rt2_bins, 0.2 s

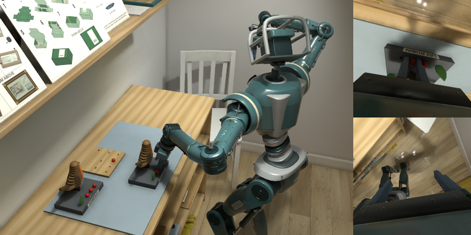R 287 -302 1187, 0 0 -100, 0 -100 0, 110. L 274 456 895, 23 11 -97, -43 90 0, 19. Base. Camera -668 1391 1979, 57 -63 -53, -73 -68 2

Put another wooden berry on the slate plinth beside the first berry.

0 128 128 128 128 128 128 0 128 128 148 128 128 128 212 128 128 128
